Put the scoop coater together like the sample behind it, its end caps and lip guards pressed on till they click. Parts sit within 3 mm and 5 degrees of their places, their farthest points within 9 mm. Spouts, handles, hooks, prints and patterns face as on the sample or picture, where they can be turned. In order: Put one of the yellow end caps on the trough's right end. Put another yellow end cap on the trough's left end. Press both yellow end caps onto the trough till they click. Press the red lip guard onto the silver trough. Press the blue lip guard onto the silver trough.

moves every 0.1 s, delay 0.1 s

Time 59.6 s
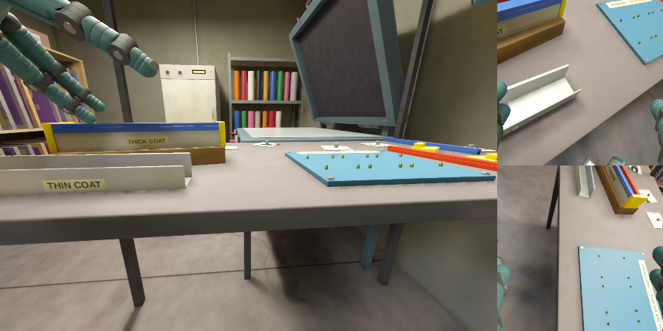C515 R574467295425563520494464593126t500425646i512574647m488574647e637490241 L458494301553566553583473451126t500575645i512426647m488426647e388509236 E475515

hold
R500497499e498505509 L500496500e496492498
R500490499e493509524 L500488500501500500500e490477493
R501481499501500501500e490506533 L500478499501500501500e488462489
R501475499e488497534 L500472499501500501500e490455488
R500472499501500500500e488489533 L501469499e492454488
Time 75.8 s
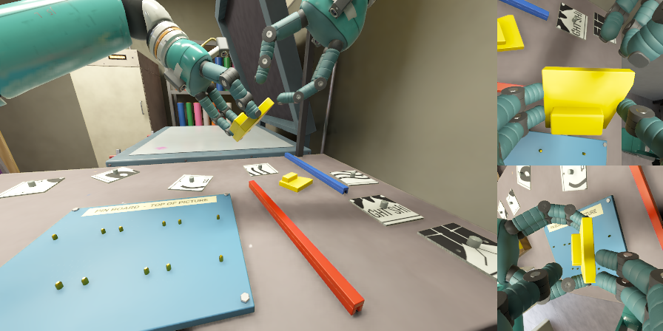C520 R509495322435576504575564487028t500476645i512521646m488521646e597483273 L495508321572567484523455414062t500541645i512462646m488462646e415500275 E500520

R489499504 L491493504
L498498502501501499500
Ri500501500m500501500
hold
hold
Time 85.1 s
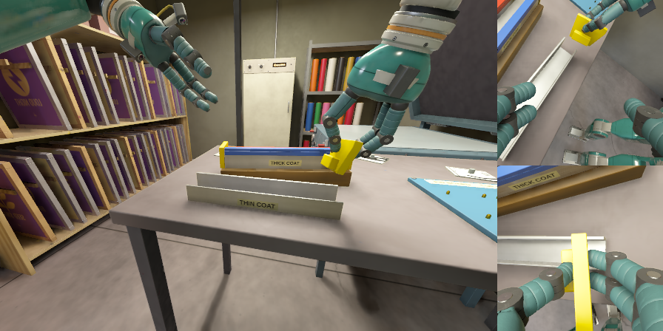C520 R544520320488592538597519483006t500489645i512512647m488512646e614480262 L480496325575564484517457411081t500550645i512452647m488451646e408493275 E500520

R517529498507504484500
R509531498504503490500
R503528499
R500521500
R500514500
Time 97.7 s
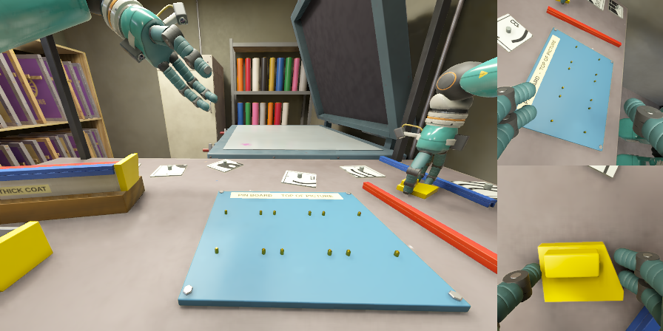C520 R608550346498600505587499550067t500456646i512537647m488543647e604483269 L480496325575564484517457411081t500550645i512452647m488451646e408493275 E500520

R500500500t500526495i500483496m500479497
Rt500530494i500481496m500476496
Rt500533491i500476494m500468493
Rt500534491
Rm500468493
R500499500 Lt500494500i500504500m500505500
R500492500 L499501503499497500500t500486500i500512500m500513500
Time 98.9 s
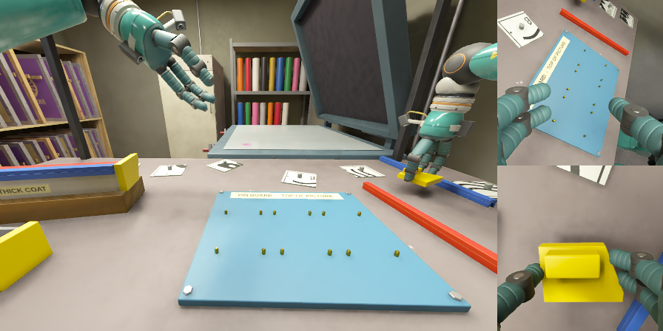C520 R606540346496600507591501541061t500458645i512533646m488541647e607479267 L480497328576564491529453417049t500534645i512467647m488467646e407494274 E500520

R464484499501529512500 L499504506495487501500t500498500i500502500m500502500
R459486499499529513500 L498503506495487500500t500494499i500505499m500505499
R453487500497528514500 L498503506494486500500t500484495i500513497m500512497
R451488500495528515500 L498503506494486500500t500498500i500502500m500502500
R448488500493528515500 L499503505495487499500t500505501m500497501
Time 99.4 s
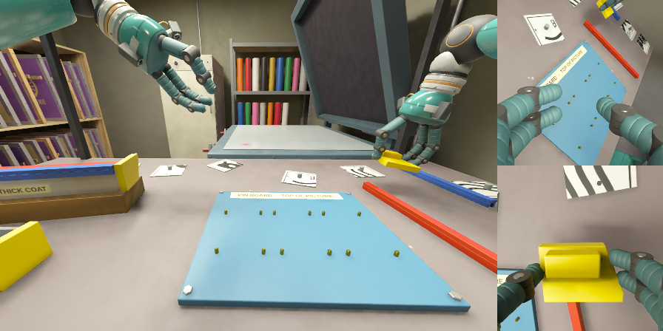C520 R586531346480597515597521492061t500458645i512533646m488541647e611478264 L479499332576565503549446431025t500520644i512478645m488478645e403496272 E500520

R447489499492527515500 L499503505495487499500t500509503m500495502
R445489500490527514500 L498503505495486499500i500497501
R444490500488526514500 L498503505495486498500
R443491500487525514500 L499503505495487498500
R444491500486524513500 L499503506495487498500
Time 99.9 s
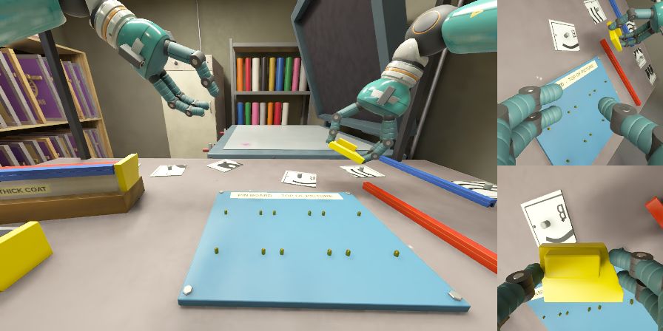C520 R557526346462591515572540443061t500458645i512533646m488541647e605480269 L478501335575565516563439451032t500525645i512476646m488476646e400498270 E500520

R444490501485522512500 L499503506495487497500
R444491500484521511500 L498503505495487497500
R444492500483521510500 L498503505495487497500
R443491500483520509500 L499503506495487496500
R443490500482519508500 L499504507495487496500e500509496
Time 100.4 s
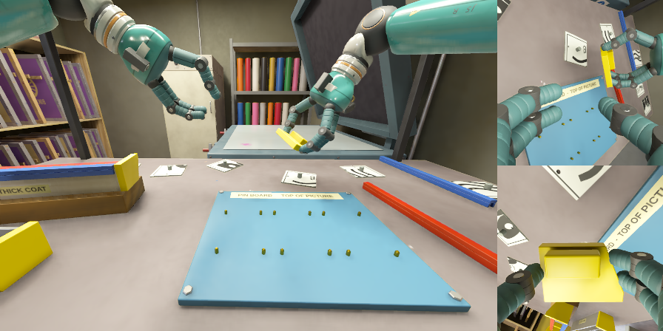C520 R526521347448585510533531411061t500458645i512533646m488541647e592481276 L477502338573563528569433473032t500526646i512476647m488476646e398500268 E500520

R444490500482517507500 L498504507496487496500
R447490500483515505500 L498503507496488496500
R452491500485514504500 L498503507496489496500
R463492500489510503500 L499503505497491497500
R474495500492507502500 L499503504498494498500
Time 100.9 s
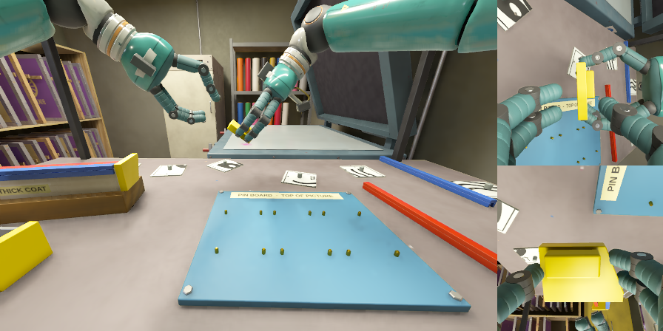C520 R497515347439579502501503400061t500458645i512533646m488541647e571478283 L477504342570561539567426495032t500526646i512476647m488476646e398503266 E500520

R487497500 L500501503499497499500
R496499500 L500500501500499499500
hold
L500500500
hold
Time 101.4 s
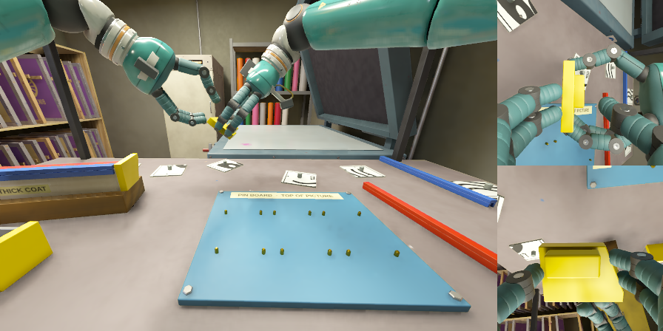C520 R490514347438578500495496400061t500458645i512533646m488541647e564477284 L476505343569560542566424500032t500526646i512476647m488476646e398504265 E500520

B500503501
B499507503
B498512506
R498500499500500499500 B496517509
B496522511
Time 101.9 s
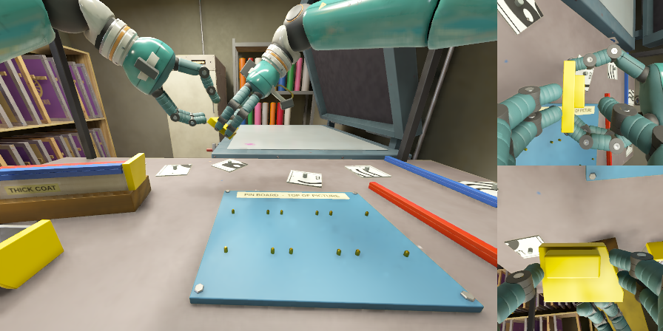C520 R490514347438578500495496400061t500458645i512533646m488541647e565477284 L476505343569560542566425500032t500526646i512476647m488476646e399504266 E500520

B495526513
B495529514
B494532515
B493535517
B493536518
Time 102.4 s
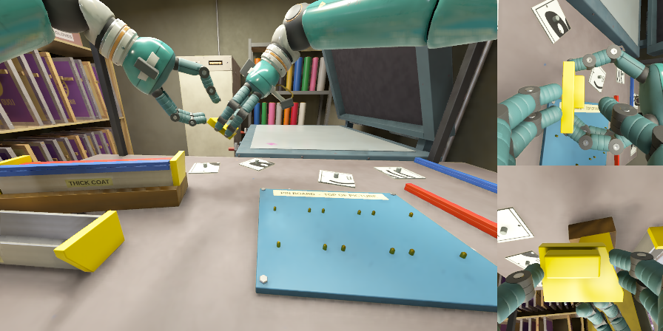C520 R490514347438579500495496400061t500458645i512533646m488541647e566477284 L476505343569560542566425500032t500526646i512476647m488476646e400504266 E500520

B493537518
B493537518
B493537518
B493536518
B493534517
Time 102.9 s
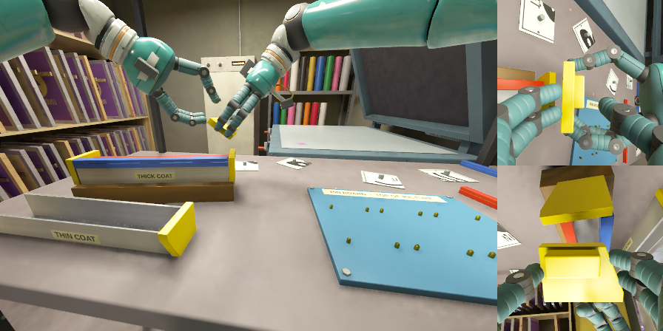C520 R490514347438579500495496400061t500458645i512533646m488541647e564477284 L476505343569559542566424500032t500526646i512476647m488476646e398504265 E500520

B494531516
B495528514
B496524512
B496520510
B497516507
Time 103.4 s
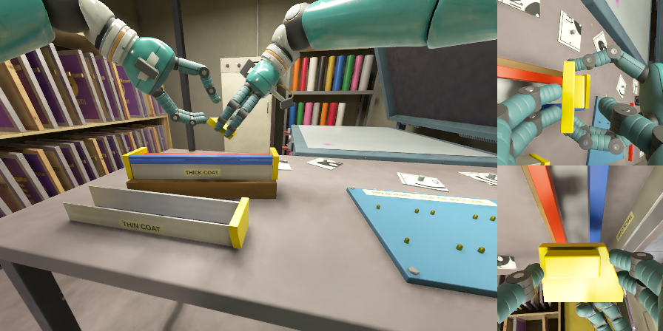C520 R490514347438579500495496400061t500458645i512533646m488541647e566477284 L476505343569559542565424500032t500526646i512476647m488476646e399504266 E500520

B498511505
B499506503
hold
hold
hold
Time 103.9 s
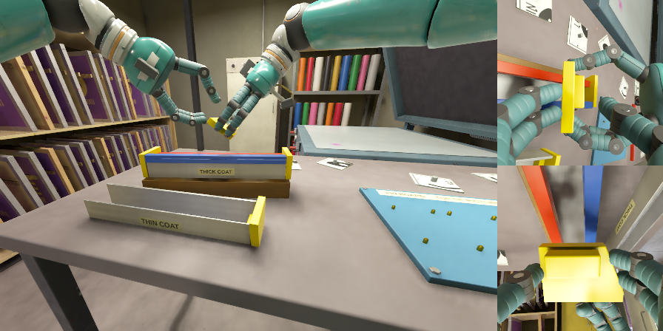C520 R490514347438579500495496400061t500458645i512533646m488541647e564477284 L476505343569559542566424500032t500526646i512476647m488476646e398504265 E500520

hold
hold
L504511504498499500500
L509521507497498500500t500496500i500504500m500504500
L513522508t500495500i500505500m500505500
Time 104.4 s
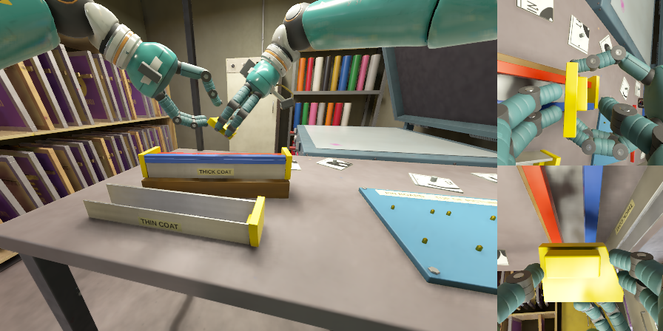C520 R490514347438579500495496400061t500458645i512533646m488541647e564477284 L477508344568560541566425502032t500526646i512476647m488476646e398505266 E500520

L512515508t500495500i500505500
L508507505t500495500i500505500m500505500
Lt500495500i500505500m500505500
L500500500t500495500i500505500m500505500
Lt500495500i500505500m500505500
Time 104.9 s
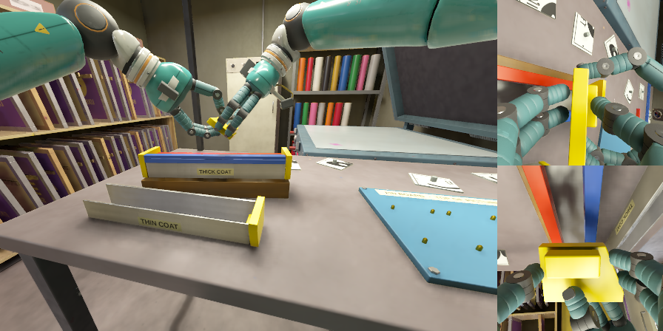C520 R490514347438579500495496400061t500458645i512533646m488541647e564477284 L481513347568561541566425503017t500517646i512483647m488483647e402507267 E500520

Lt500495500i500505500m500505500
Lt500495500i500505500m500505500
Lt500495498i500504498m500504498
Lt500484492i500513494m500513494
Lt500474484i500521489m500521489
Lt500471482i500523488m500523488
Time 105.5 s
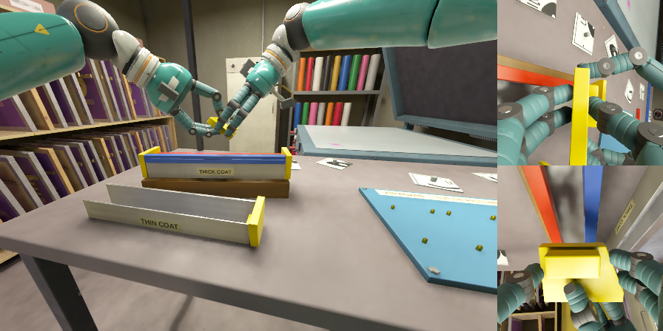C520 R490514347438579500495496400061t500459645i512533646m488541647e564477284 L481514347568561541566425503007t500512645i512488646m488488646e402507267 E500520

Rt500526495i500482497m500476496 Li500524489
R501500500t500509499i500494499m500492499 Lm500523489
Rt500499500i500501500m500501500
Rt500498500i500502500m500502500 Li500523488
R501499500t500497500i500503500m500503500
R504496500t500496500i500504500m500503500
R507491500t500493500i500513500m500507500
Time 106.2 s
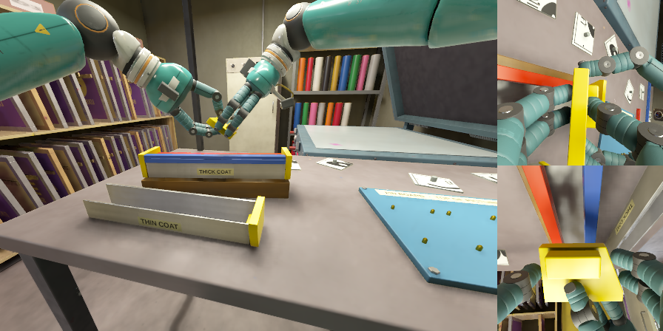C520 R490514347438579500495496400067t500456645i512536646m488544647e564477284 L481514347568561541566425503006t500511644i512488646m488488646e402507267 E500520

R512485500t500496500m500504500
R515480500501499500500t500506500i500495500m500495500 L498499499500500501500
R516481497507493498500t500514500i500489500m500488500 L487494496501500503500
R515485493513487496500i500488500m500488500 L474488491502500506500
R511493487517483494500t500505500i500495500m500490500 L461485486504501509500
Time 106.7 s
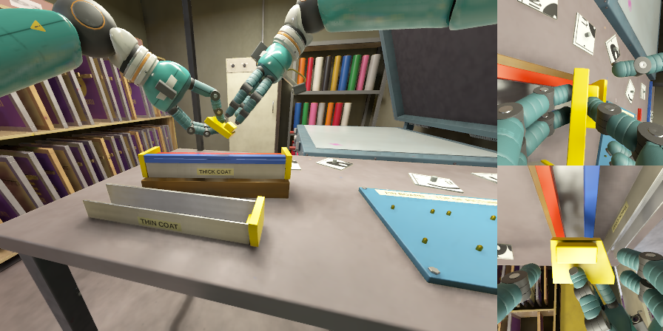C520 R496506347439579501498500400067t500457646i512539647m488543647e570473284 L479512346567562542567426502006t500511644i512488646m488488646e401506266 E500520

R507502484518482493500t500504500i500497500m500495500 L454486483505502512500
R504509481517482493500i500498500m500499500 L448489482505502514500
R503512480516481493500t500510499i500493499m500495499 L445491482505502516500e468483478
R501513478516481493500t500503500i500498500m500497500 L444495481505503518500
R500515477516481493500t500499500i500501500m500499500 L445500481505504519500
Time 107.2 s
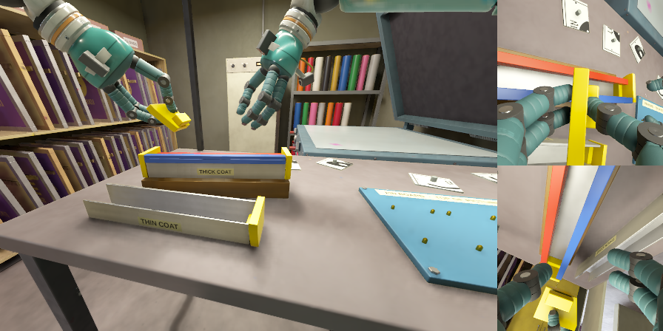C520 R500507338448585508532528410049t500467645i512532646m488534647e581473281 L454506338553571546582443495006t500511644i512488646m488488646e384498257 E500520

R500518476515481492500 L445507481504504520500
R500518476514480491500 L446514481504504521500
R500519474514480491500 L450523483503505521500
R499521473513480491500 L457533485502505520500
R499522472513480490500 L468544489501504519500
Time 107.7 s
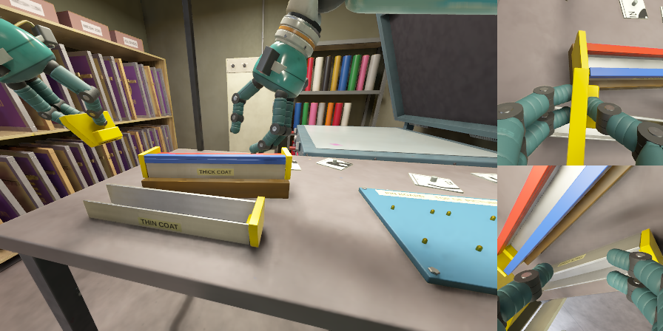C520 R500517325458589516566542438049t500466645i512532646m488533647e588476279 L425512328528582549596477484006t500511644i512488646m488488646e369489241 E500520

R499522472513480490500 L479550493501504516500
R499522471511481490500 L490547497500502509500
R500520472509483491500 L497537499500501503500
R500516477507486493500 L500525500
R501511484505490495500 L500515500
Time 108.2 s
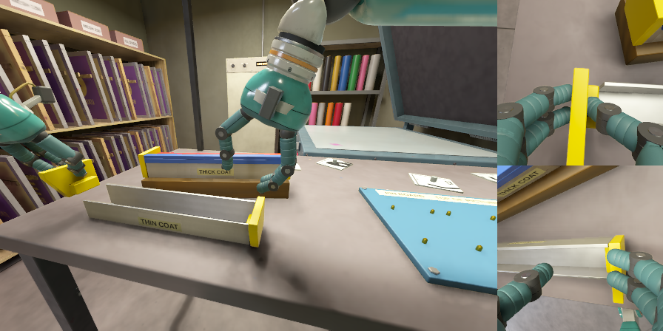C520 R500528310468592522590537476049t500466645i512532646m488533647e590478278 L414535324512586549598499478006t500511644i512488646m488488646e367493234 E500520

R501506491503495497500 L500507501
hold
L501500500
hold
R500501500 L500500500
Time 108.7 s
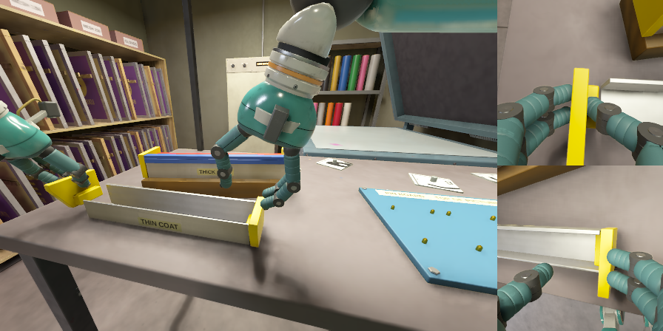C520 R500532305470592524593534486049t500466645i512532646m488533647e590478278 L414539324512586549597499478006t500511644i512488646m488488646e367495233 E500520

R503507502 L501505500500499502500e503507502
R505514504500501500500 L503510500500498503500t500473484i500524488
R505520503 L506512500
R502522501500501500500 L508508500501499502500
R500521500 L509505499
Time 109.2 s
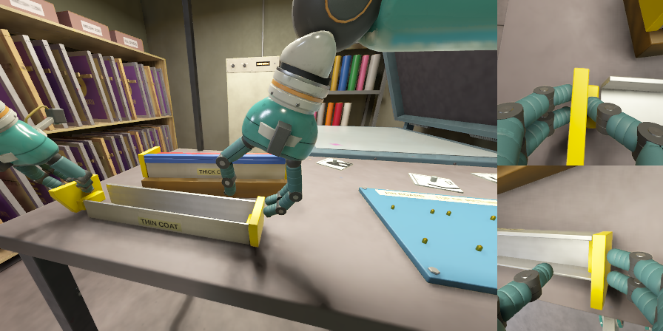C520 R502537306470593524593534485049t500466645i512532646m488533647e591481277 L415542324509587549598502479006t500511644i512488646m488488646e368498234 E500520

R499519500 L509502498
R500515500 L507501498
R500511500 L505501499
R500505500
hold
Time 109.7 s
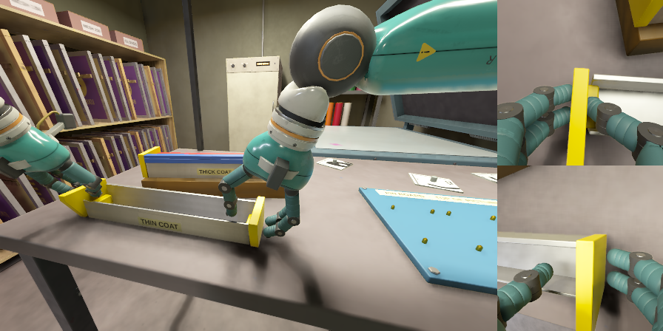C520 R502546306471593524593534485049t500466645i512532646m488533647e591486276 L419544323507586550598504480006t500511644i512488646m488488646e370500236 E500520

R500500500
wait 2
L497498500
L495497501
L496497501
hold
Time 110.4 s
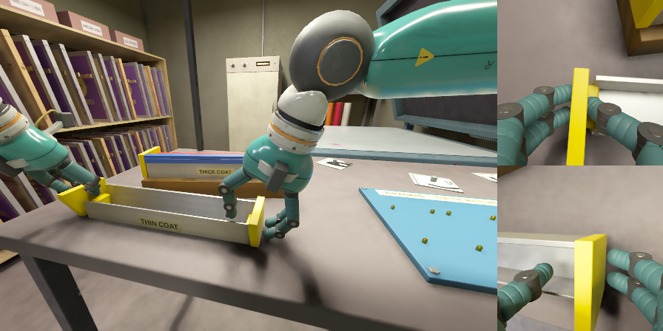C520 R502546306471592524593534485049t500466645i512532646m488533647e591487276 L418543324507586550598503480006t500511644i512488646m488488646e370500235 E500520

hold
hold
L502501499
L504501499
L506501499
L507501499
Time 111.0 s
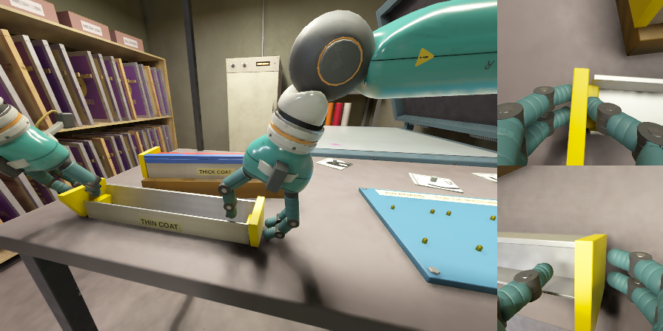C520 R502546306471592524593534485049t500466645i512532646m488533647e591487276 L419543323507586550598503480006t500511644i512488646m488488646e370500235 E500520

L507502498
L505501499
L503500499
hold
hold
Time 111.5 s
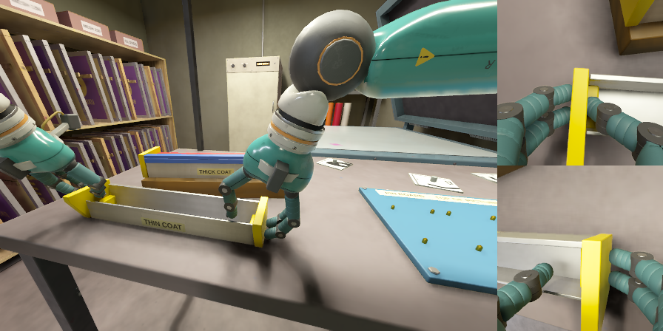C520 R502546306471593524593533484050t500466645i512534647m488534647e591487276 L421544323507586550598504480006t500511644i512488646m488488646e370501236 E500520

hold
L501501500t500486494i500513495m500512495
Rm500498500 L502501500t500501500i500501500m500501500
Ri500498500 Lt500501500i500499500m500499500
Lt500503500i500498500m500498500
Lt500503499i500497499m500497499
Rm500497500 L500501499499500500500t500508500i500493499m500493499
Ri500497500 L500501500496501497500t500516501i500483499m500483500
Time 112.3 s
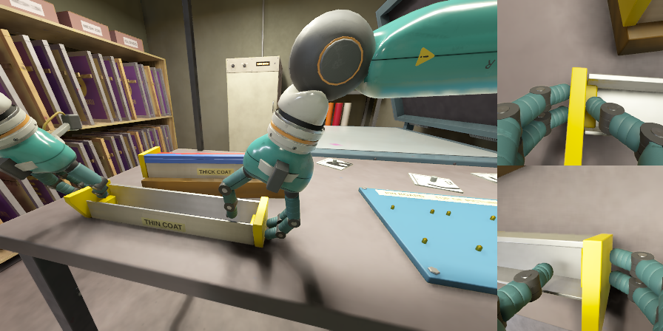C520 R502546306471593524593533485051t500466645i512534647m488534647e591487276 L422544323507586550598503480013t500515645i512484647m488484647e371501237 E500520

L499502501492502495500t500517501i500479499m500479500
Ri500499500m500499500 L500502501488503493500i500488500m500488500
Ri500501500m500501500 L501502501485505491500i500496500m500497500
L501503501484505490500
L501503501484505490500t500501500i500502500
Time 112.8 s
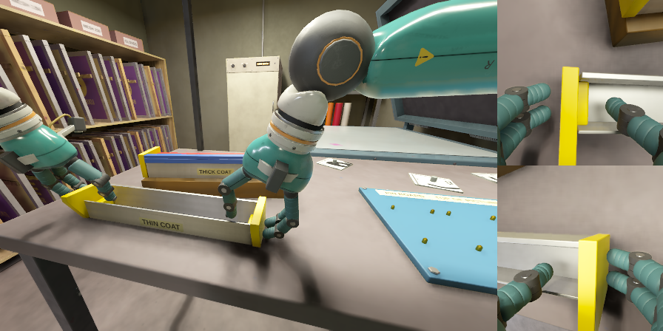C520 R502546306471592524593534485049t500466645i512532647m488532647e590487276 L422545323520593532596487475050t500533645i512466646m488466646e373500242 E500520

L502503500486504491500
L502502500489503493500
L501502500492503495500
L500502501494502496500
hold
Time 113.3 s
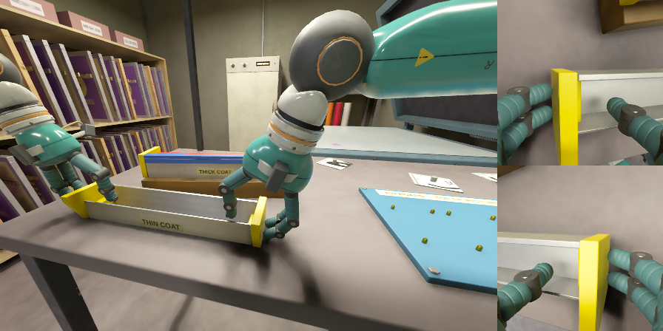C520 R502546306471592524593534485050t500466645i512533647m488533647e591487276 L423547322534593511592470474049t500534645i512467646m488467646e377500247 E500520

hold
L500500500500500500500
hold
R499500500 L501500500
R495500501 L505500499
R490500502 L509500498
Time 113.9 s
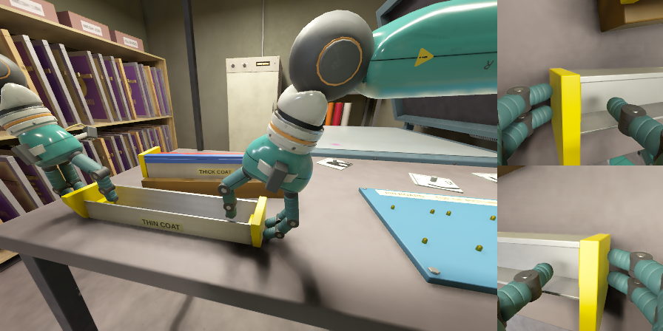C520 R501546306471593524593534485050t500466645i512533647m488533647e590487276 L424547322536593508591467475049t500534645i512467646m488467646e378501248 E500520

R488500502 L512500497
R487500502i500497500m500497500 L514500497i500503500
R487501502i500493500m500493500 L514501497i500506500m500507500
R488501502i500490499m500490499 L513502497i500510500m500511500
R489502501i500486499m500486499 L512503498i500514500m500515499
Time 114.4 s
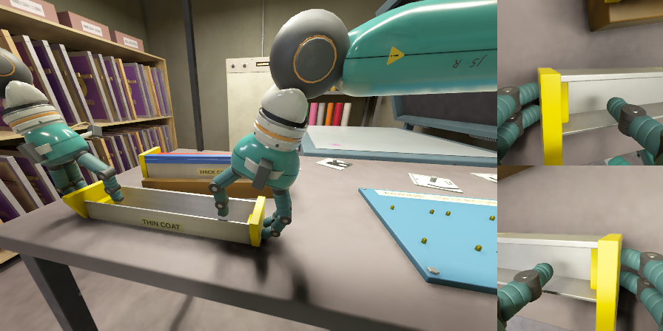C520 R498546308473593524594531484060t500466645i512543647m488543647e586487278 L427546322534594509592469475060t500534645i512456647m488456647e378501249 E500520

R489502501i500483499m500483499 L512503498i500517500m500518499
R489502501i500481499m500481499 L512503498i500520499m500520498
R488502501i500479499m500478499 L513503498i500522499m500523498
Ri500477498m500476498 Li500525498m500525497
R487501501i500475498m500474498 L514503498i500527497m500527497
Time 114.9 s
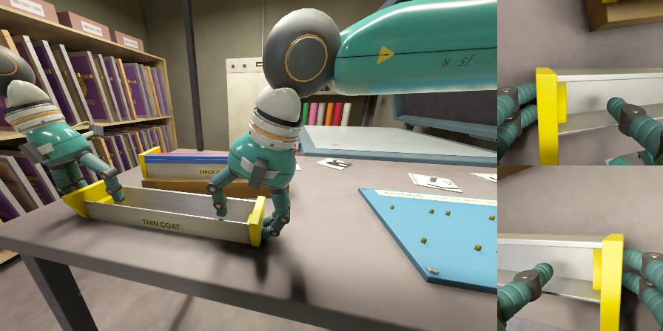C520 R498546308474594524594530483061t500466645i512544646m488544646e584487279 L427546322532594509592471476061t500534645i512455647m488455647e378501249 E500520

Ri500473497m500472497 Li500529497m500529496
Ri500471497m500470497 Li500531496m500531496
Ri500469496m500468496 L515503497i500532495m500533495
Ri500467496m500467495 Li500534494m500534494
Ri500466495m500466494 Li500535493m500536493
Ri500466494m500465494 Li500536493m500537492
Ri500465493m500464493 Li500537492m500538491
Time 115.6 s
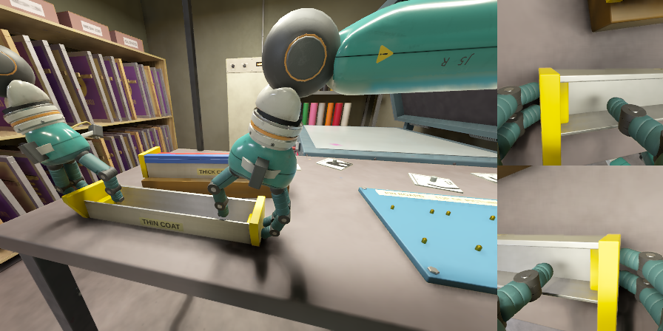C520 R498546308476594524594529483058t500466645i512541647m488541647e584486279 L427546322532594510593471476058t500534645i512458647m488458647e378500249 E500520

R484500501i500464493m500464492 Li500538491m500539491
Ri500464492m500463492 Li500538490m500539490
Ri500463492m500463491 Li500539490m500540489
R484500501t500495500i500468493m500467493 L518501497t500506500i500534491m500535490
R487499500 L515501498
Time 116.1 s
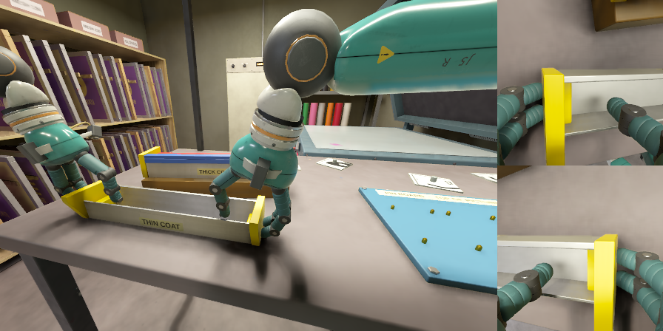C520 R499546308476594524594528482055t500466645i512538647m488539647e585486279 L426547322531595510593472476055t500534645i512461647m488461647e378500249 E500520

R490499499m500468492 L512500498
R493499499i500470493 L510500499
R494498498i500472493m500471492 L509499499
R495497498i500475493m500474493 L507500499i500527493m500528492
R496497499i500477494m500476494 L505500500i500523494m500524494
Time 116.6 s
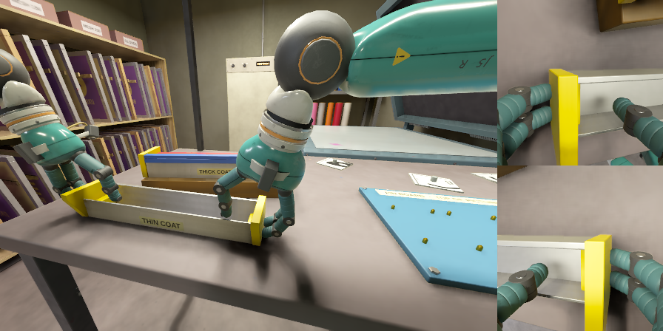C520 R501547307474594524594530483053t500461645i512532647m488532646e588487277 L424547322533594509592470476052t500539645i512470645m488470645e378500248 E500520

R497497499i500480494m500479494 L504500500i500518495m500520495
R498493499i500484495m500483495 L504495500i500514496m500515496
R498484499i500488496m500487496 L504486500i500510497m500511497
R499474499i500492498m500491498 L502476500i500506499m500507499
R500467499i500495499m500494499 L500468500i500503500m500504500
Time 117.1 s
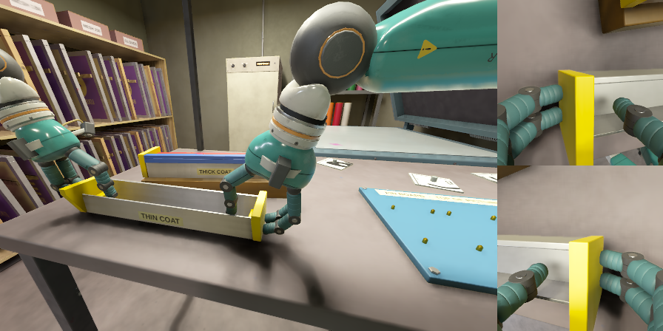C520 R503544306472593524593532484045t500461645i512524644m488524644e591485276 L423544323535593508592468475044t500539645i512478644m488478644e377499249 E500520

R502468499i500499500m500498500 L499469500i500499500m500501500
R502476499i500502501m500502501 L499477500i500497501m500498501
R501487499i500506501m500505501 L499487500i500494501m500495501
R501495500i500512502m500510502 L499494500i500488502m500492501
Ri500513502m500512502 Li500488501m500488501
